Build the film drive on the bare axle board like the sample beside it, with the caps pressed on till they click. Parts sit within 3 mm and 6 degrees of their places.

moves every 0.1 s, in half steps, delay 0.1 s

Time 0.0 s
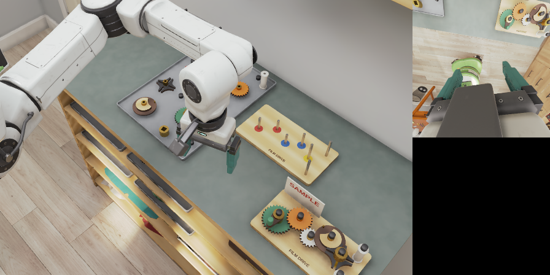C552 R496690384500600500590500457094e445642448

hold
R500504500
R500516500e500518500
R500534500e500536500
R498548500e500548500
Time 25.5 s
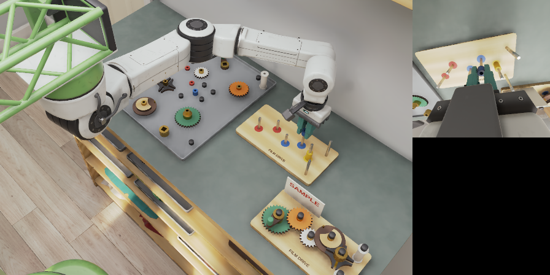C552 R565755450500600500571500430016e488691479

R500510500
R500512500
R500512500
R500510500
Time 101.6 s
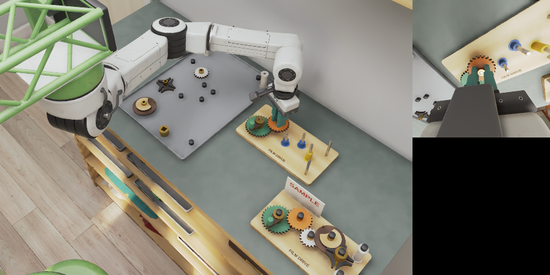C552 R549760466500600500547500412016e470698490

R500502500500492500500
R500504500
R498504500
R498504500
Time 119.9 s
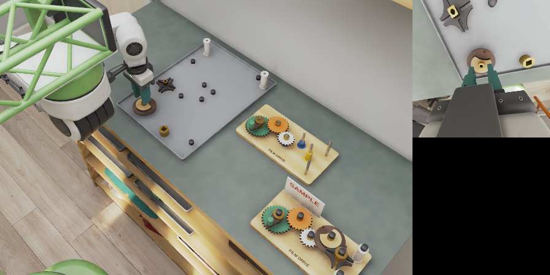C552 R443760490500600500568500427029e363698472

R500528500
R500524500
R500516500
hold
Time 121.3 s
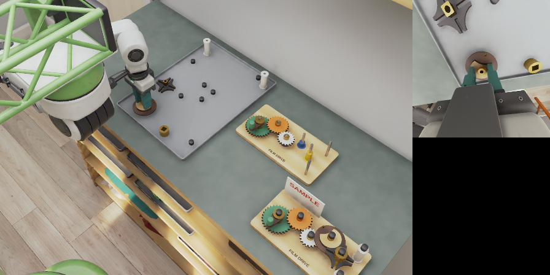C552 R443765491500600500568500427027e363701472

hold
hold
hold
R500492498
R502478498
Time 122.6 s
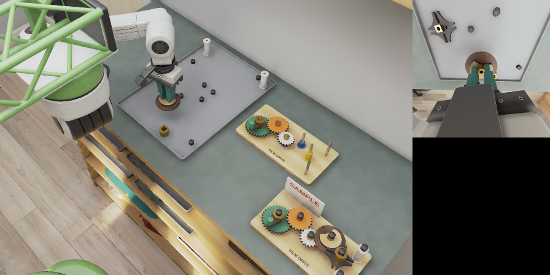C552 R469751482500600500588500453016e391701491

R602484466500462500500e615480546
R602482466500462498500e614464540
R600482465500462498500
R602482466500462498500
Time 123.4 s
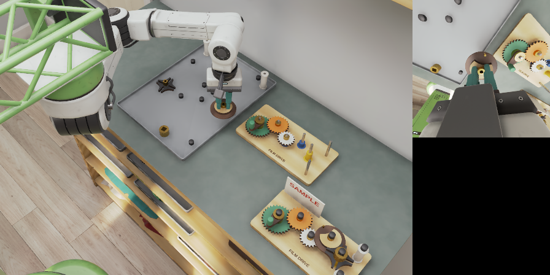C552 R512744468499600500600501506016e440695500

R602482466500462498500
R602482466502464498500e605486474
R600484465502464500500e601482470
R600484465500462500500e598482463
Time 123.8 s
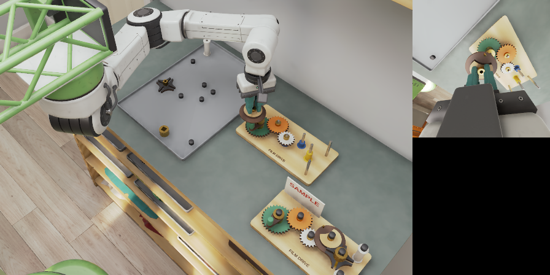C552 R533740461500600500595500533016e462693494

R602486466500462498500e595484457
R601488468500462498500e589486452
R595502469500466498500e580492451
R584520473500470498500
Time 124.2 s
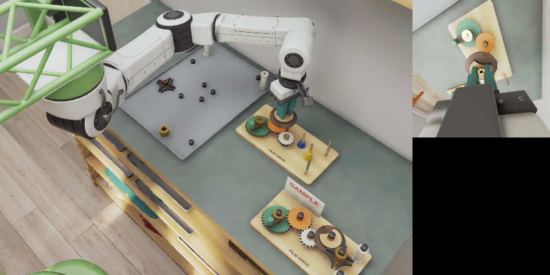C552 R554738454499600500582501557016e481690484

R563532481502476498500
R534536491
R512526498500496500500
R502512500
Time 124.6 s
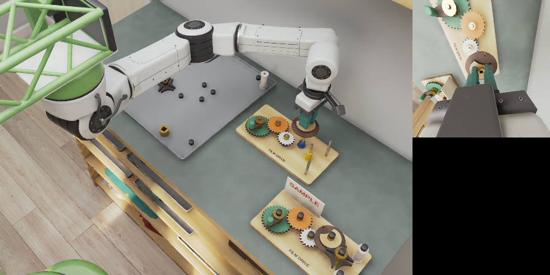C552 R566745450500600500573500568016e488693478

hold
hold
hold
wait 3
R500502500500498498500
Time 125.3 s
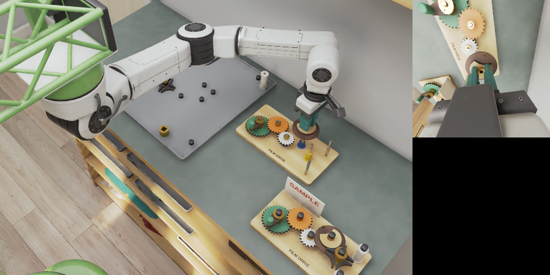C552 R566745450500600500573500568016e488693478

R500506500500494498500
R500510500500490500500
R500512498
R500512498500496500500
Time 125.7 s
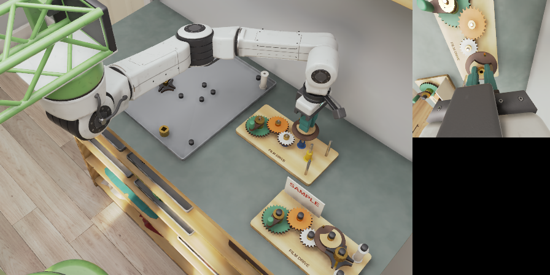C552 R566747450500600500570500571016e488694478

R500510500
R500510500
R500512500
R498512500
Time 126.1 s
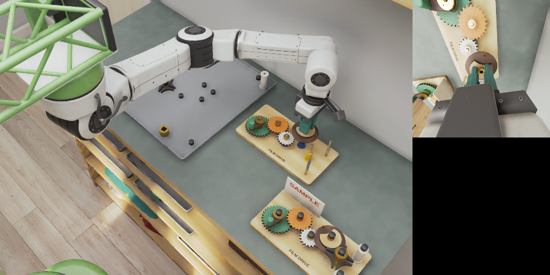C552 R566750450500600500569500572016e488696478

R498510500
R500510500
R500512500
R500512500
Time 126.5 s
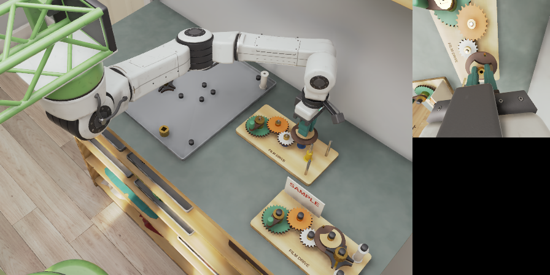C552 R566752450500600500569500572016e488697478

R500510500
R500510498
R500510498e500500500
R500510500e502498500
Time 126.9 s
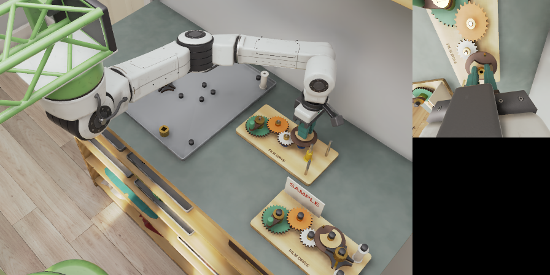C552 R566755450500600500569500572016e488698477

R500508500
R498506500
R498504500
R500504500
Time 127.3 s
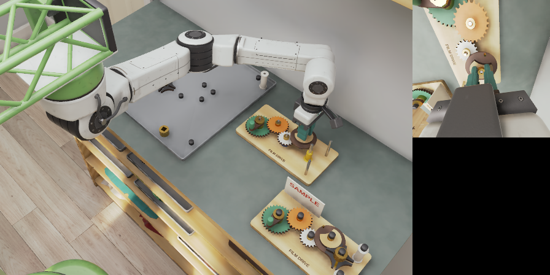C552 R566756450500600500569500572016e488699477

R500504500
R500504500
R500504500
R500508500
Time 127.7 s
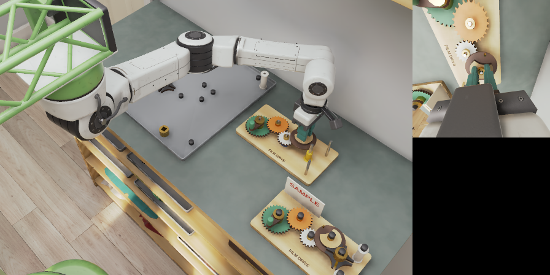C552 R566757450500600500569500572016e488699477

R500508498
hold
R500502500
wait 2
R500504500500500500510
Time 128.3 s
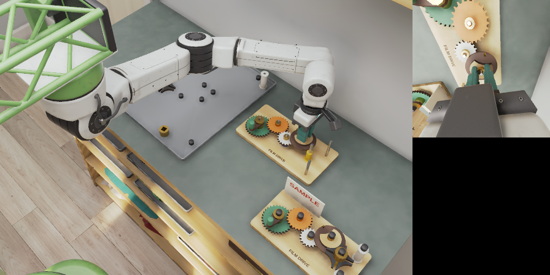C552 R566758450500600500569500572016e488700477

hold
hold
hold
hold
hold
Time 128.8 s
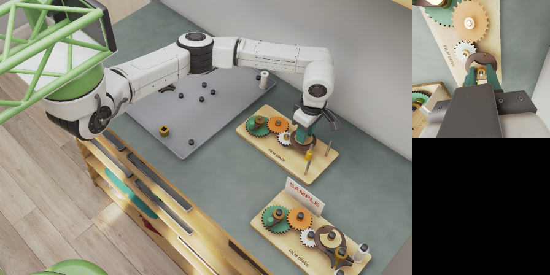C552 R566758450500600500569500572026e488700477

R498498500
R498484500
R496466501500502500500
R484446510500506500500
R465440521500512500500
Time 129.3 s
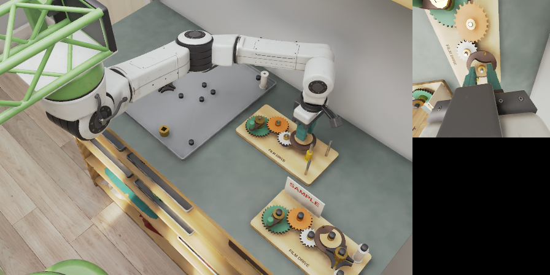C552 R564752451500600500571500571026e487697479

R438454540500522500500e443480549
R416476553500530500500e421488558
R405494559500534502500e405500557
R401506559500536502500e400508551
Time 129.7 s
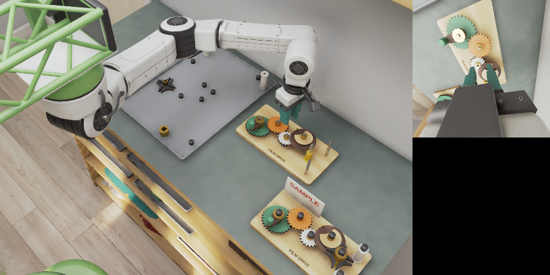C552 R549746461501600500583499556026e472695490

R401512559500536502500e397508544
R403514559500534500500e396510536
R403514559500534500500e395508530
R403514559500536502500e394506524
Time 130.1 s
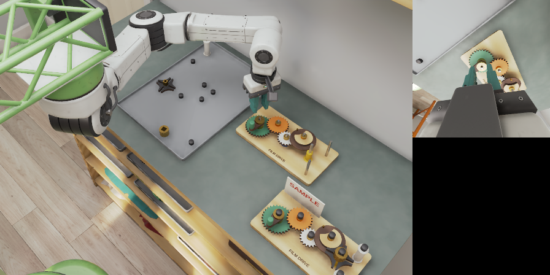C552 R528749473501600500594499533026e449697498

R403512559500536502500e395502518
R405512559500534502500e393500511
R403512559500534500500e390496505
R403512559500534500500
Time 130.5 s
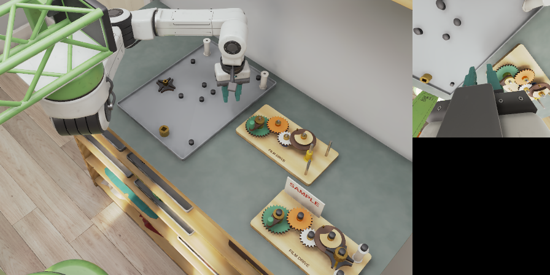C552 R508752486500600500600500508026e427697500

R403512559500536500500
R405514559500536502500
R405514559500536502500e405492483
R403514559500534502500e408486479
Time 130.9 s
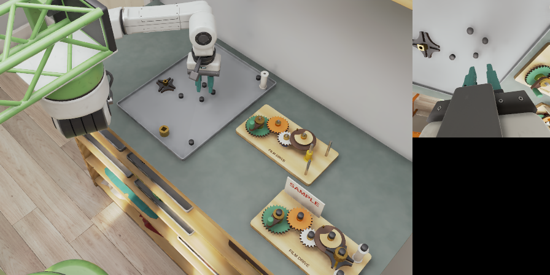C552 R488755498500600500598500482026e405697497

R403512559500534500500e411488473
R405512559500534500500e417490470
R409512556500534500500e426490469
R416514551500530500500
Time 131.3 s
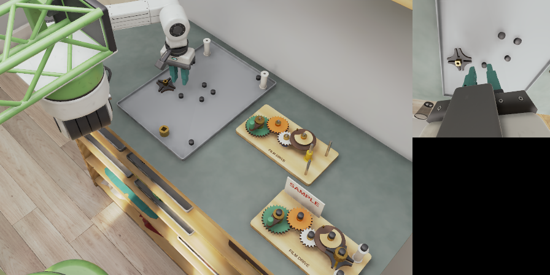C552 R468757510500600500591500459026e388694491

R440516536500522500500
R467518520500514500500
R487510508
hold
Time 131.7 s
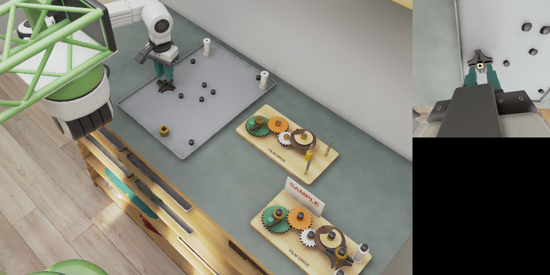C552 R459761515500600499586499449026e382695488

hold
hold
hold
R502506498
R502514500
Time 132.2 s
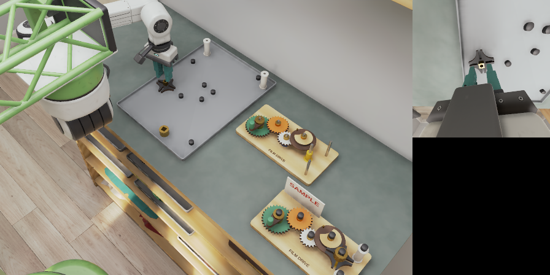C552 R459761515500600500586500449026e382695488

R500528500500502500500
R500534500
R500530500
R500520500
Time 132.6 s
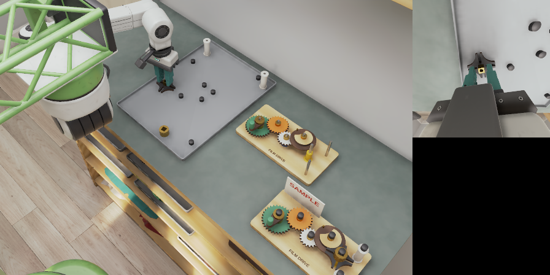C552 R459767515500600500586500448026e382699487

R500510500
hold
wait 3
R500500500500500500474
hold
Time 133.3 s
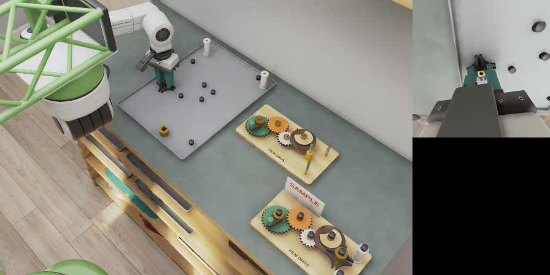C552 R459768516500600500586500448026e383700487

hold
hold
hold
hold
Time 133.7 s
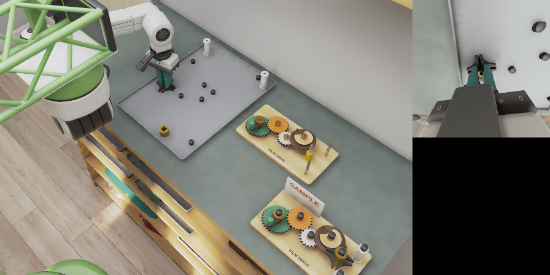C552 R459768516500600500586500448013e383700487

R500492498
R503478496
R514458490e507472511
R534442476
R556440459
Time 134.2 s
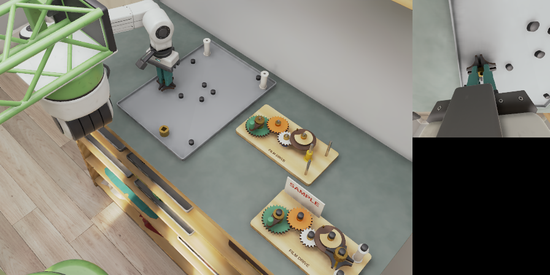C552 R461763514500600500586500448013e384695489

R574450446
R585464439e570486534
R589476438
R590482436500498500500
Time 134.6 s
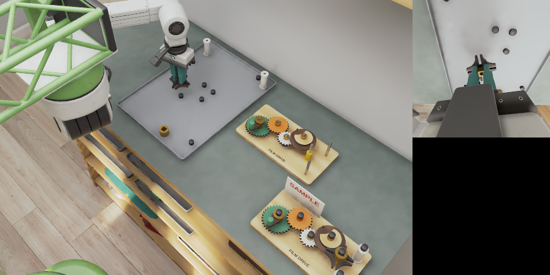C552 R477753503500600500586500448013e397692496

R590486434
R590486436e596498521
R592486436e600494518
R592486436e603494512
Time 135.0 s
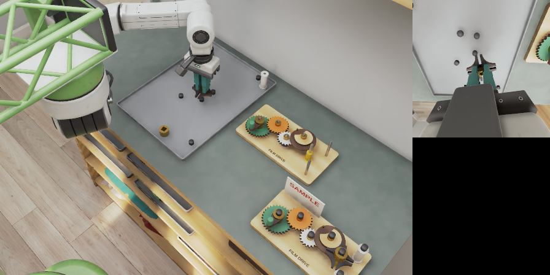C552 R496750490500600500586500449013e417692500

R590486436
R590484436
R590486436
R590486436e607492487
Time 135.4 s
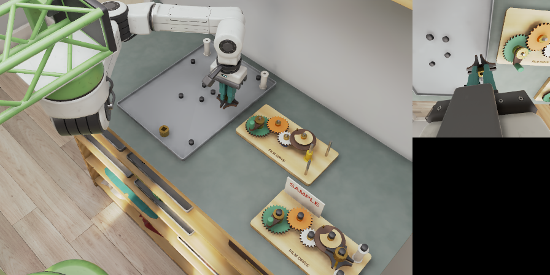C552 R515747476500600500586500449013e439692500

R590486436500498500500e608486481
R590484436e602486476
R590486436e601490468
R590486436e603490460
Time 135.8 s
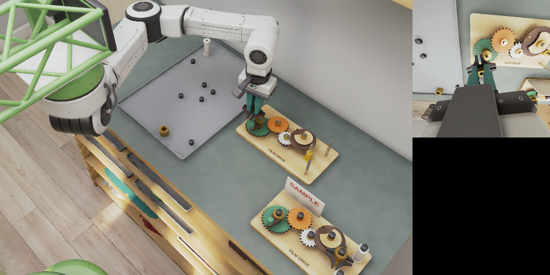C552 R536744461500600500587500450013e461690495

R590486436e595490457
R590486436e596488449
R589484438e588486446
R587492439e585492439
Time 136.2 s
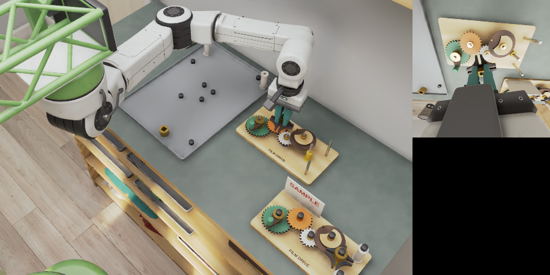C552 R553742450499600500587500450013e482687485

R581504443e577494438
R563516454e558504447
R536524473e531512468
R516522490
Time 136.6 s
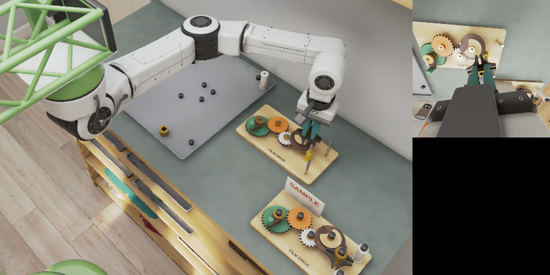C552 R568743439499600500587500450013e494687474

R504512499
hold
hold
hold
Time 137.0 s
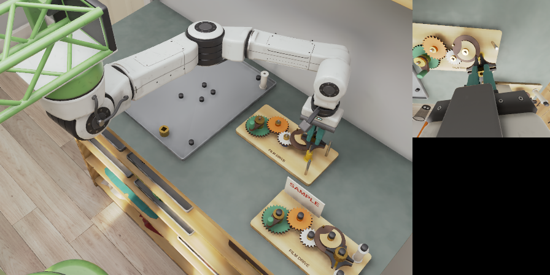C552 R569745438500600500587500450013e494688473

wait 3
R498502500500498500500
R498506500
R498510500500498500500
R500512500
R500512500
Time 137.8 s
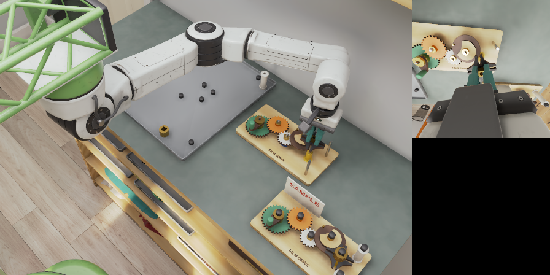C552 R569747438500600500587500451013e494690474

R500512500
R498510500
R498510500
R498512500
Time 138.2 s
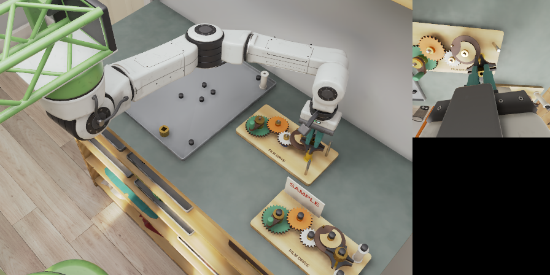C552 R569750438500600500587500451013e494691473

R498512500
R498512500
R498512500
R498512500
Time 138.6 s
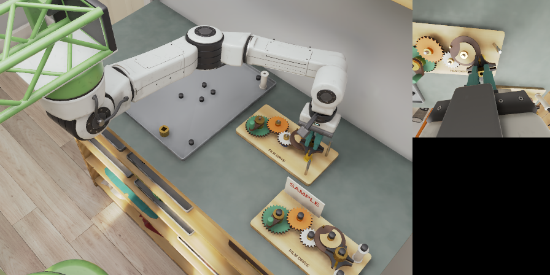C552 R569752438500600500587500451013e494692473

R498512500
R498512500
R498510500
R498508500
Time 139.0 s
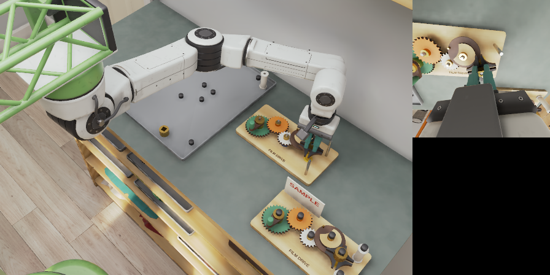C552 R569754438500600500587499451013e494694473

R498506500
R498504500
R498504500
R498504500
